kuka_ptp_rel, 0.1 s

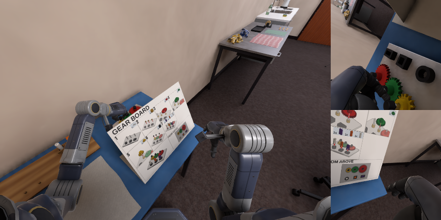R joints -9 17 6 135 -4 -115 0, 387 -182 1010, 0 0 -100, 100 0 0, 96, tips 15 -12 123, 21 106 124, 4 106 125, -13 107 122, -28 104 102. L joints 41 37 -41 85 40 -73 -53, 589 261 920, 28 23 -93, -64 76 0, 6, tips 15 -32 124, 15 -62 125, 7 -44 67, -10 -41 59, -21 -40 54. Torso joints 615. Base. Head 0 46. Camera 114 1 1478, 70 0 -72, 0 -100 0

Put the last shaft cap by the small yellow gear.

L: PTP_REL {A1 -0.01, A2 -0.15, A3 -0.04, A4 -0.09, A5 -0.07, A6 0.19, A7 -0.09}
L: GRIP(0.0)
